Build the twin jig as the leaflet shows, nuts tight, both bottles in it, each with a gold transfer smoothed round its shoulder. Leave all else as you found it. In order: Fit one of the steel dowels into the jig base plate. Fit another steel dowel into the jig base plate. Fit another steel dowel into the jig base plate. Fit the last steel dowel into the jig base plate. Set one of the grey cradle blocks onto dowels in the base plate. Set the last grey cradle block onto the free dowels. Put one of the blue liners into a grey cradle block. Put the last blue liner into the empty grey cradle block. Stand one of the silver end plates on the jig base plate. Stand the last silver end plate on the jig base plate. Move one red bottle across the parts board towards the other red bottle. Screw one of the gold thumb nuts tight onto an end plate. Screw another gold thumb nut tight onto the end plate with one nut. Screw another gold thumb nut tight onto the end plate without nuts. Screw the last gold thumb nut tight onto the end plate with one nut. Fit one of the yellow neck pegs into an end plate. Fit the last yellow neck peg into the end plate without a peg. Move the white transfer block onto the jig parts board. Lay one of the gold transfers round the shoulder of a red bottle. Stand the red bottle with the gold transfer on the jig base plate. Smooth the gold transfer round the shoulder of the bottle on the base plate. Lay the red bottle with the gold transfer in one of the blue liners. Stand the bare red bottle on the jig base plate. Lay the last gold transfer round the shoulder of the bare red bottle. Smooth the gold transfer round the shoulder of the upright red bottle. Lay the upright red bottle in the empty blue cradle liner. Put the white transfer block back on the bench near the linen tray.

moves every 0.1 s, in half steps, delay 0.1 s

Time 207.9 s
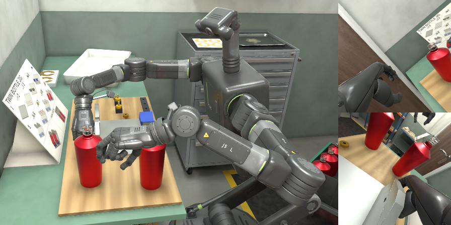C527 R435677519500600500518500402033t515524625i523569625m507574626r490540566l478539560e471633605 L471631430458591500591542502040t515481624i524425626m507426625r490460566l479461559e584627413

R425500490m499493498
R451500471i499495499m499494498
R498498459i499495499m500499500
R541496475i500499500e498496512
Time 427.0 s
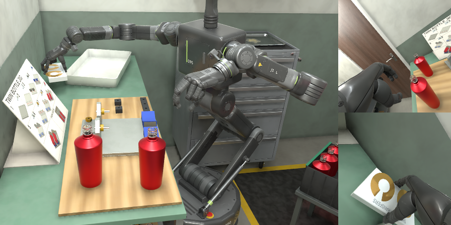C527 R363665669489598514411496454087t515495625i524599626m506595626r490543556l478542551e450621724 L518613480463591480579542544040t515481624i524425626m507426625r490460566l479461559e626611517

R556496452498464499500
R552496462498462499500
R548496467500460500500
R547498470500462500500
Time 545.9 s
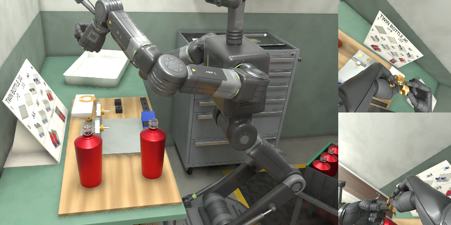C527 R425588572515509401401501485000t515539624i516553626m506544572r490541564l479539558e484646648 L430590563480535592549423540000t515461624i516445625m506456571r490460564l478461558e505590482

Lt500499500i500501500m500500499l501499499
Li500501500r500500499
hold
hold
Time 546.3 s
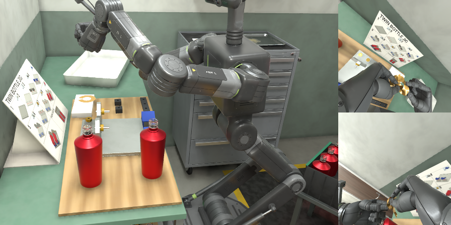C527 R425588572515509401401501485000t515539624i516553626m506544572r490541564l479539558e484646648 L430590563480535592549423540000t515460624i516446625m506456571r490459563l479460557e505590482

L503496497
L502494494
L503492491m500500501r500500501l500501501
L503492491
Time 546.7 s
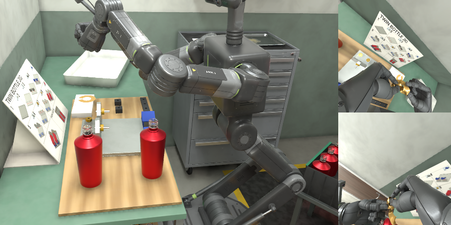C527 R425588572515509401401501485000t515539624i516553626m506544572r490541564l479539558e484646648 L430589562480534592549423540000t515460624i516446625m506456571r490459563l479460557e505590481

L503492491
L502492490
L502492490
L503492491
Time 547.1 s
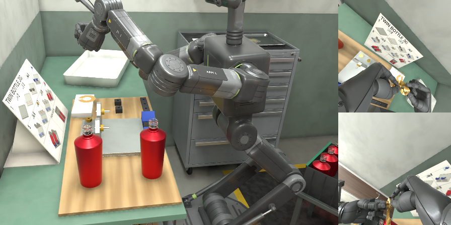C527 R425588572515509401401501485000t515539624i516553626m506544572r490541564l479539558e484646648 L430588560480534592549423540000t515460624i516446625m506456571r490459564l479461558e505590481

L503490491m500500501
L503490491e503490497
L502492490
L502492490
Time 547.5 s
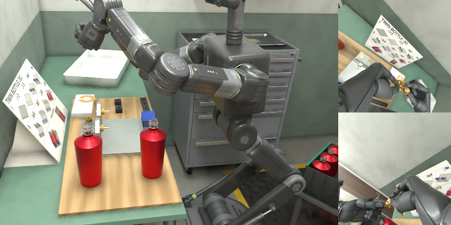C527 R425588572515509401401501485000t515539624i516553626m506544572r490541564l479539558e484646648 L430587558480535592549423540000t515460624i516446625m506456572r490459564l479461558e506588480

L503492491
L503492491
L503494492
hold
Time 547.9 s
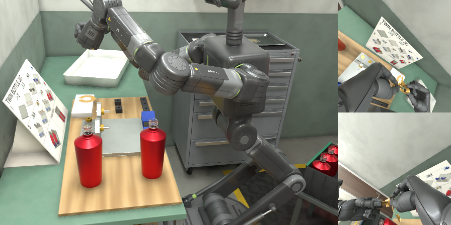C527 R425588572515509401401501485000t515539624i516553626m506544572r490541564l479539558e484646648 L430586557480535592549423540000t515460624i516446625m506456572r490459564l479461558e506588479

L503496497
hold
hold
hold
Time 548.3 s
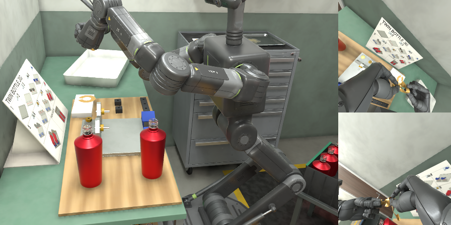C527 R425588572515509401401501485000t515539624i516553626m506544572r490541564l479539558e484646648 L430586556480535592549423540000t515460624i516446625m506456572r490459564l479461558e506588479

hold
hold
hold
hold
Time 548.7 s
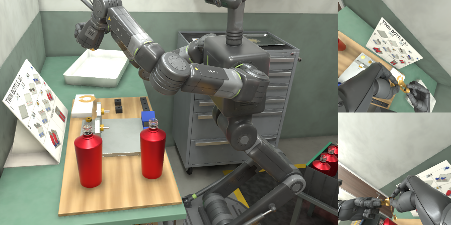C527 R425588572515509401401501485000t515539624i516553626m506544572r490541564l479539558e484646648 L430586556480535592549423540000t515460624i516446625m506456572r490459564l479461558e506588479

hold
R503496499499500502500 L503496499501500498500
R504494499499500504500 L504496499501500496500
R505494498497500508500 L505492498502498494500
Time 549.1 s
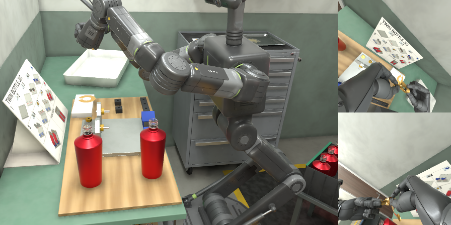C527 R425588572515508401401499485000t515539624i516553626m506544572r490541564l479539558e484647648 L430585557480534592548422540000t515460624i516446625m506456572r490459564l479461558e506588480

R505492498497502509500 L506490496503498491500
R508488496496502511500 L506488494505498487500
R510486497495502515500 L508488495506498483500
R510484497494504517500 L508486495507498481500
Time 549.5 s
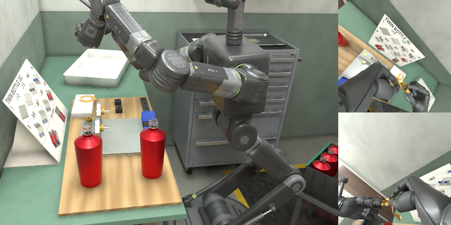C527 R425586571513506401401491487000t515539624i516553626m506544572r490541564l479539558e485648647 L431583556482533593540416538000t515460624i516446625m506456572r490459564l479461558e506586481

R510484497493504519500 L508484495508496479500
R510482495492504523500 L511480493508496477500
R510482495492504523500 L512480491509496476500
R510480495492504523500 L511480493509496476500
